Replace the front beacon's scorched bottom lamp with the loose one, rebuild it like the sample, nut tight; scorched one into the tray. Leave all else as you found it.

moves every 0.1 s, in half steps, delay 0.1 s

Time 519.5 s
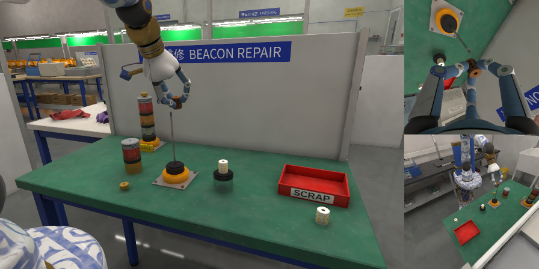C520 R484536415524586545542449575020t500486646i517509647m482510647e435458318

R601530479498532499500
R603534480498534499500
R606538479498536499500e549518533
R603538480498534499500
R601540479500534500500
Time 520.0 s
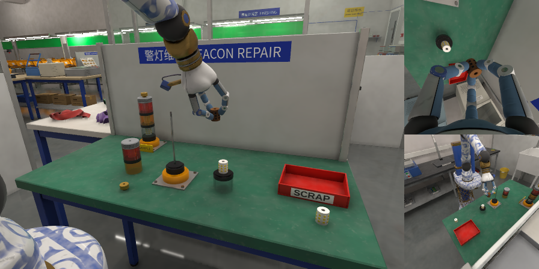C520 R512545410536587534563451560020t500486646i517510647m482510647e446462326

R600542481500534500500
R600542481498534499500
R601544479498534499500
R603546480500536500500
R600546481500534500500t500505498i486496494
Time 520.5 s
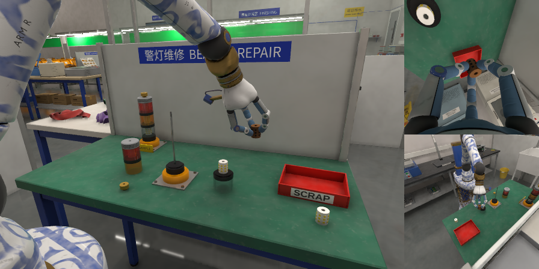C520 R536556405542588522578452541020t500486646i517510647m482510647e457468336

R600548481500534500500
R600550481500534500500
R600550483500534500500
R595550483500534500500
R588552484500532500500
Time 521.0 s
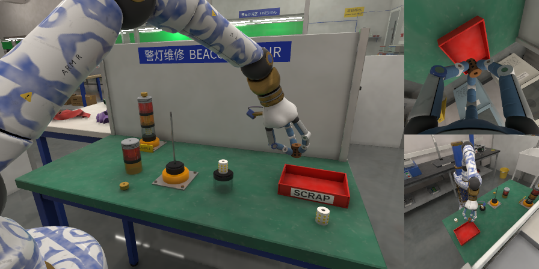C520 R563568400545589508588454515020t500486646i517510647m482510647e472483347

R576552486500528500500
R553542493501520498500
R529530498501512498500t500504498m515496493
R511514500501506498500
hold
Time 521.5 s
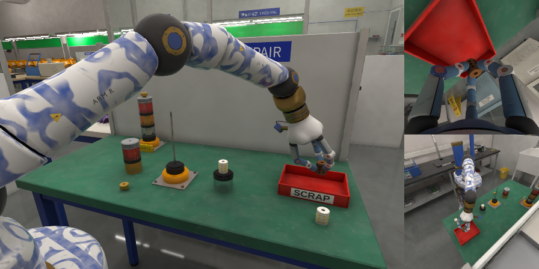C520 R577579397545589499589455497020t500485646i517510647m482510647e484501353

hold
R498498499
hold
hold
R500510500
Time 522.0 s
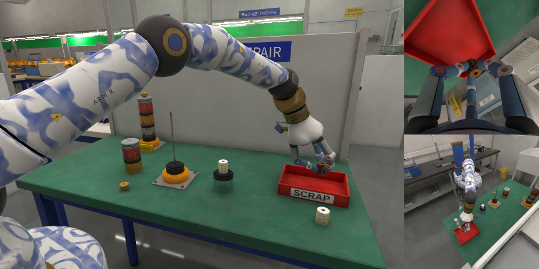C520 R577579397546589499589454497020t500485646i517510647m482510647e484502354

R500522500
R500540500i485497494
R500548500
R500542500
R498530499
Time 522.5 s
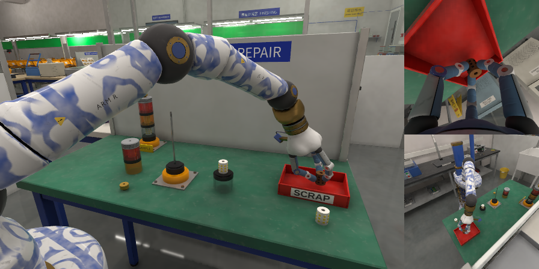C520 R577588397545589499589455497020t500485646i517510647m482510647e485505355

R498518499
R500514500
hold
Rt500503499
R500502500
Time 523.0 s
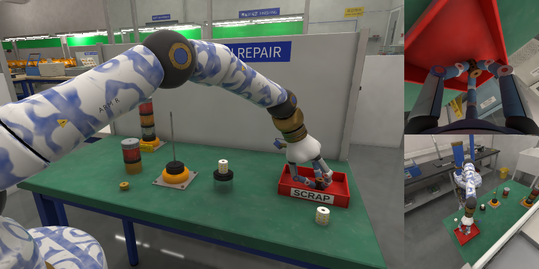C520 R577592397546589499589454497020t500486646i517510647m482511647e486507356

hold
Ri489497495m512497495
Rt500501500i496499499m504499499
R500500500t500499500i501500500m499500500
R500498500t500498500i501501500m499500500
R500498500t500497500i501501500m499501500
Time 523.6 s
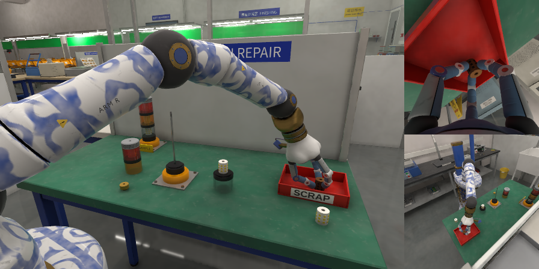C520 R577592397546589499589454497022t500485646i518511647m481511647e486507356

R500498500t500497500i502501500m499501500
R500496500t500493500i504503499m496503499
Rt500492500i504502499m496503499
R500496500m497501500
R500496500t500496501i501500500m500499500
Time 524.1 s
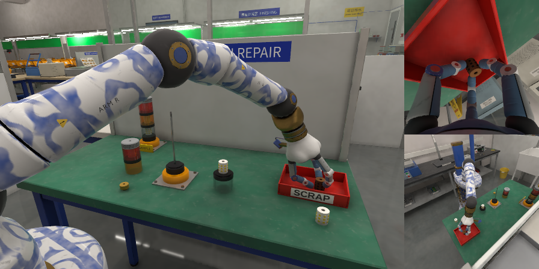C520 R577591397546589499589454497032t500478646i521513647m478513646e486507356

R500496500m501499500
hold
hold
R496488500t500497500i502501500m498501500
R489476500i503502500m497502500
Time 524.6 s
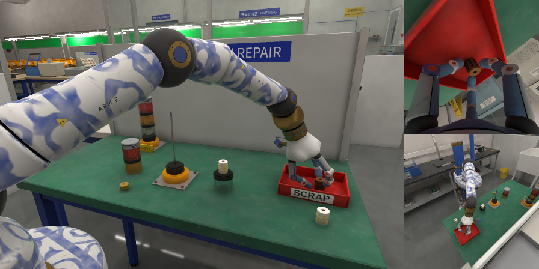C520 R577590397546589499589454497036t500474647i522513647m477513647e486507355

R483464494500494500500t500497500
R477460483498488499500i502501500
R470458458499478497500
R463464435501470498500
R459472420501466498500
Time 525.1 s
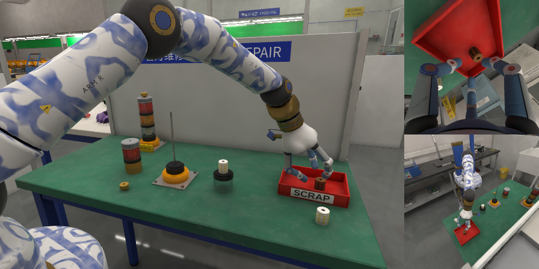C520 R571581392547588504588453508043t500471647i525515647m474515647e481494351

R459482414501464498500
R461490410501464498500
R465496408501464498500
R471506417503466499500
R476514430503470499500
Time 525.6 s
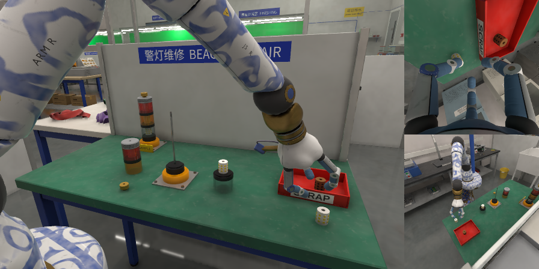C520 R562578369547586520579449535043t500471647i526515647m474515647e476476328

R488520453503478499500
R498522479502486501500
R501516492
hold
R500500500500500500500
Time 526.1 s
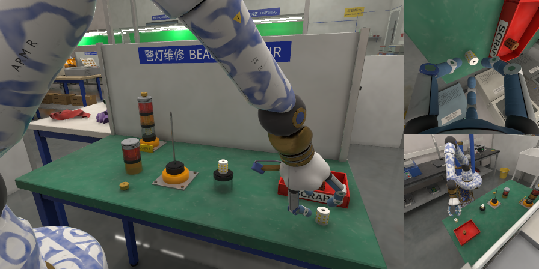C520 R560582361544586527573448545043t500471647i526515647m474515647e479475313

hold
hold
hold
R509510504
R518522508
R519532511
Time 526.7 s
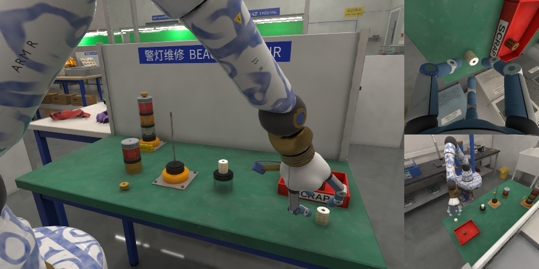C520 R560583361544586527573448545043t500471647i526515647m474515647e480476313

R517534510
R514532508
R511528505
R505516502
hold
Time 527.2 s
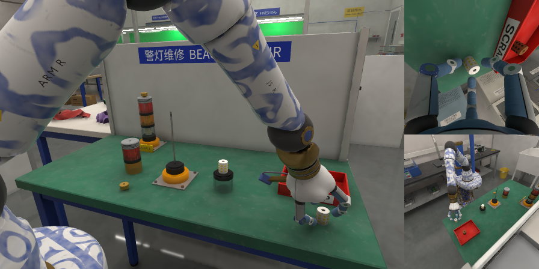C520 R565591364543586527573449545043t500471647i526515647m474515647e486482317

R500500500
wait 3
Rt500506500i496497500m504497500
R500502500
R500504500t500506500i496498500m504498500
R500504500t500506500i495498500m505498500
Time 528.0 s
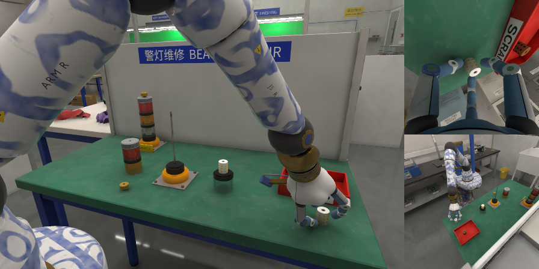C520 R565592364544586527573448545036t500475647i523513647m477513647e487482317

R498504499t500506500i496498500m505498500
Rt500506500i496497500m504497500
R500502500t500506500i496497500m504497500
Rt500506500i499500500m500500499
Rt500502499i499499499m502499499
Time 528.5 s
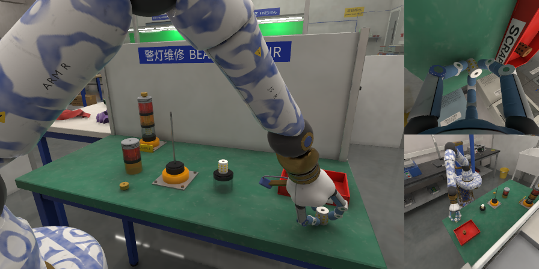C520 R565593364544586527573448545024t500483647i519510647m481511647e487483317

Rt500503498i494497497m507496497
Rt500506496i490494495m511493495
Rt500508496i487493494m513492494
Rt500508496
hold
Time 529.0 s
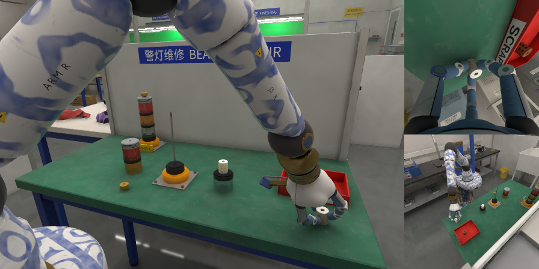C520 R565593364544586527573448545021t500485646i517509646m482510646e487483317

Ri489495495
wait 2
R500488500
R500474500
R492462503500498500500
R482456512500494500500
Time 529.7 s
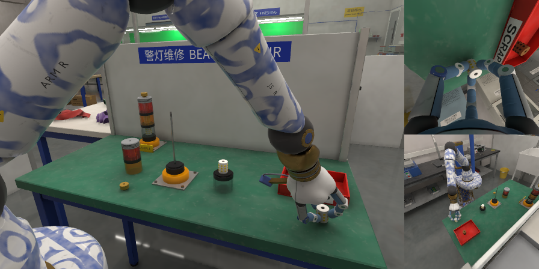C520 R565590364544586527573448545020t500486646i517509646m482510646e486482317

R461448524499490502500
R440440537499486502500
R425434545498484504500
R419434549498484504500e444458493
R417438553498484504500e444462493
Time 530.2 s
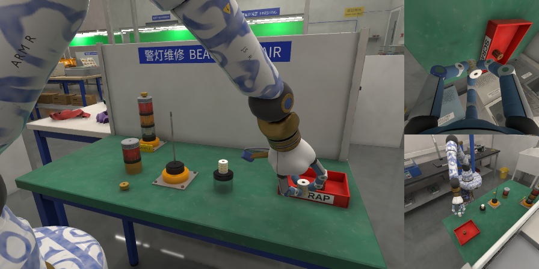C520 R552576371540586531569450552020t500486646i517509646m482510646e475472315

R415440554498482504500
R413440553498482504500
R414440551498482504500
R412442555498482504500i488496495m513495494
R412444555498482504500
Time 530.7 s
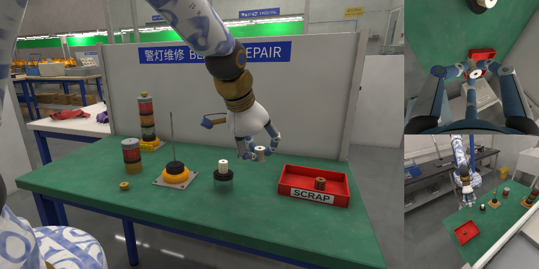C520 R530560384533588535561452563020t500486646i517509646m482510646e460463314

R414446556497482503500
R412444555497482503500
R411446557498482504500
R412448555499482502500
R411450557499482502500
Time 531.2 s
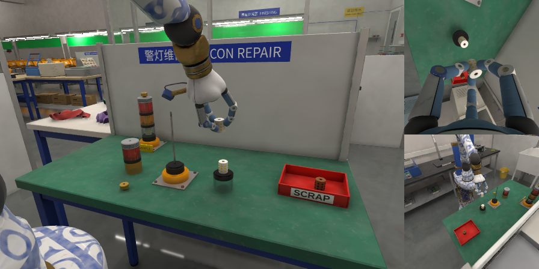C520 R506546398526589537551455573020t500486646i517509646m482510646e446459315

R409452556498484504500
R411454557498484504500
R415460554497484503500
R428476544497486501500
R448490534499490502500
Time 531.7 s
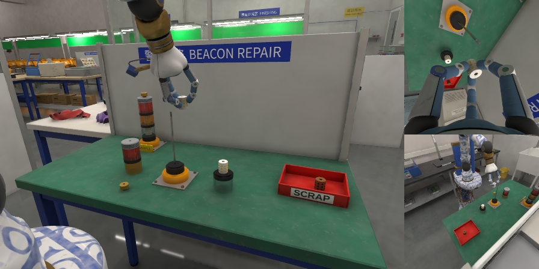C520 R482534413519590539540457581020t500486646i517509646m482510646e439458316

R470506519
R490516507500496500500
R499514502
hold
Rt500507497i487497495m512494495
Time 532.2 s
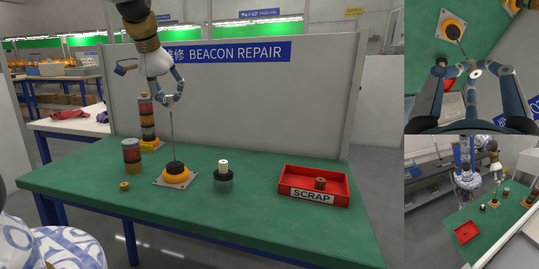C520 R475535417517591539535458583020t500486646i517509646m482510646e440458318

hold
hold
R501506498
R503512499501500503500
R503514499
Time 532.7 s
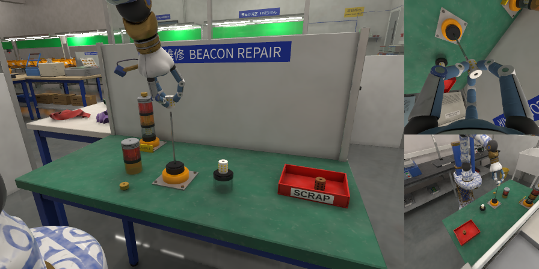C520 R475535417517591539535458583020t500486646i516510646m482510647e440458318

R503514499
R501514498
R500512500
R500510500
R500510500m514495494
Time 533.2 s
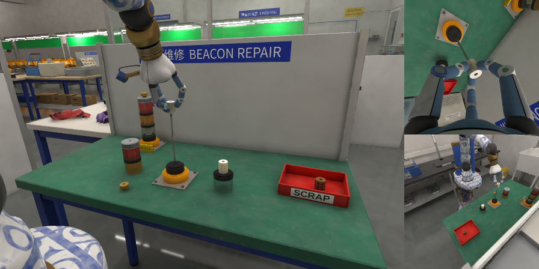C520 R475539417515591539536458583020t500486646i516510646m481510647e442459319

hold
hold
hold
R502508501497502497500
R501522503496502494500
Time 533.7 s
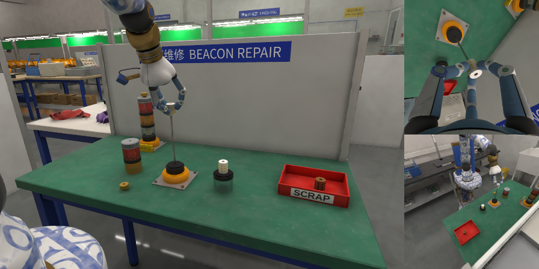C520 R475541417515591539536458583020t500486646i516510646m482511647e442459319

R501542503e521508512
R501560503
R502576501
R499586502
R499592502
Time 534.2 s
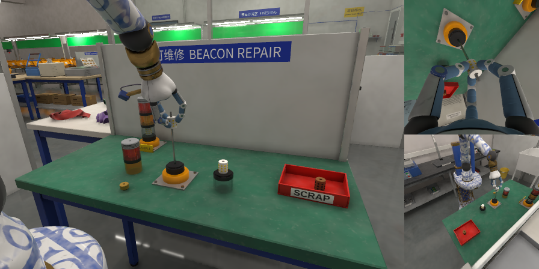C520 R475553417518591538535458584020t500486646i517510646m482511646e447461323

R500590500
R500580500
R500570500
R500548500
R500530500t499506498i488496495
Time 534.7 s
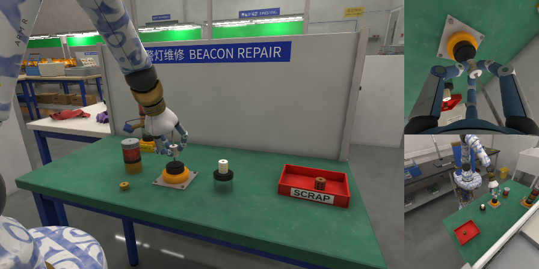C520 R476574418518591538536458584020t500486646i517510646m482510646e453465333

R500518500
R500514500
R500508500
hold
hold
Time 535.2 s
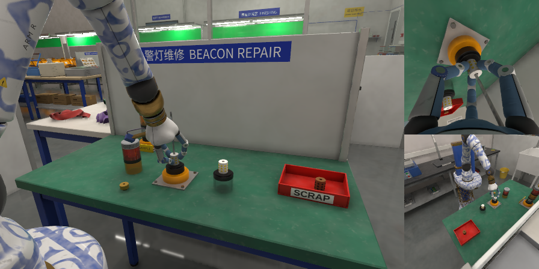C520 R475580418518591538536458583020t500486646i517510646m482511647e453467336

Rt500504498i491497497m511496496
R500500500t500501499i497499499m504499499
Rt500499500i501500500m499500500
R500498500t500499500i501501500m499501500
Rt500498500i502501500m499501500
R502496501t500497500i502501500m499501500
Rt500492500i505503500m496503499
